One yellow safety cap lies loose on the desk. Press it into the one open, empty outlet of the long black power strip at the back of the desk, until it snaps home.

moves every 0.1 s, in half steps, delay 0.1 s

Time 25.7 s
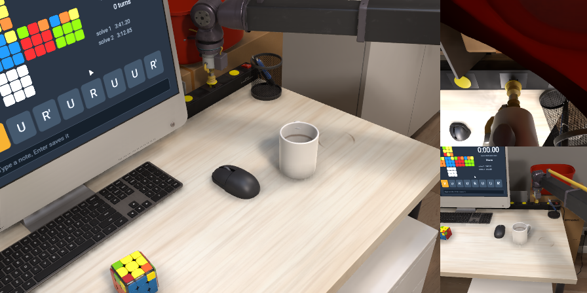C536 R489663544500600500550500587000e512614536

R499506501500506500500
R500506503500500500500
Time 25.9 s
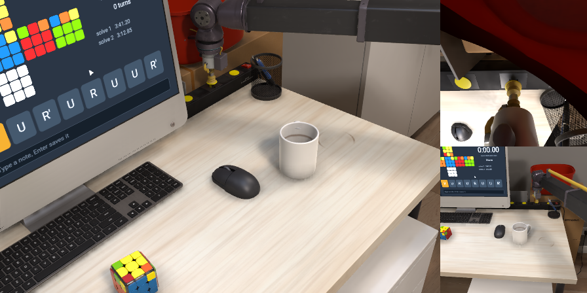C536 R489663544500600500552500586000e512614536

R501508501500494500500
R504508502500494500500
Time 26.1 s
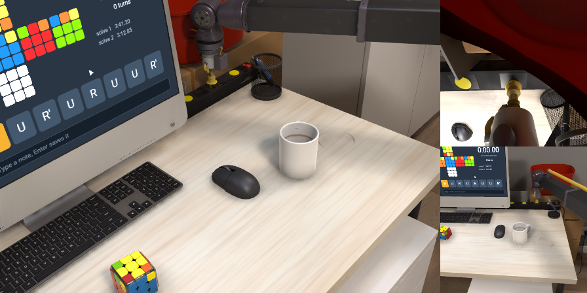C536 R489663544500600500551500586000e512614536

hold
R503506500500504500500
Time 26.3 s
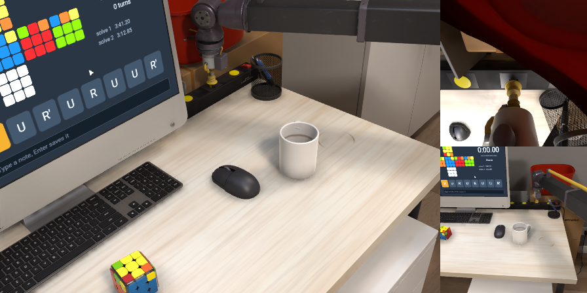C536 R489663544500600500549500587000e512614536

R504506502500508500500
R507508502500504500500
